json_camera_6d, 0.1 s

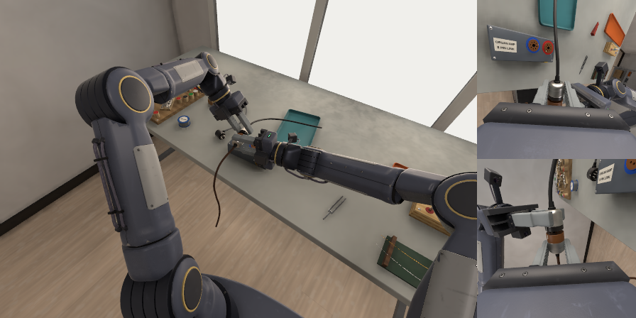R -3 -50 690, -87 -26 42, 13 71 70, 30. L 21 -89 723, 55 72 42, 70 -12 -71, 30. Camera 656, 0 -66 -75
{"right": {"position": [-0.003, -0.050, 0.690], "rotation": [0.472, -0.660, 0.585, 0.125, 0.707, 0.696], "gripper": 0.030}, "left": {"position": [0.021, -0.089, 0.723], "rotation": [0.460, -0.680, 0.571, 0.698, -0.120, -0.705], "gripper": 0.030}}

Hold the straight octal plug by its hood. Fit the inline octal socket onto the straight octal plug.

{"right": {"position": [0.003, -0.055, 0.695], "rotation": [0.497, -0.651, 0.573, 0.132, 0.709, 0.692], "gripper": 0.000}, "left": {"position": [0.021, -0.084, 0.718], "rotation": [0.512, -0.654, 0.557, 0.674, -0.097, -0.732], "gripper": 0.000}}
